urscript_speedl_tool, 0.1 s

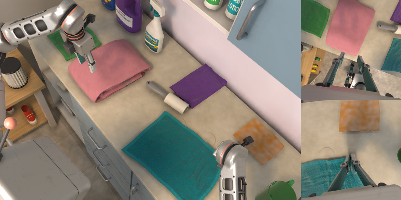R 386 1019 375, 27 91 31, 76 -1 -65, 4. L -172 837 669, 9 99 10, 76 0 -65, 50. Camera 1050, 7 85 52, 100 -8 0

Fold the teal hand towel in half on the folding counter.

speedl(in_tool([0.051, -0.078, -0.129, 0.00, 0.00, 0.00]), a=5) # right
rq_move(255) # right
speedl(in_tool([0.000, 0.000, 0.000, 0.00, 0.00, 0.00]), a=5) # left
rq_move(167) # left
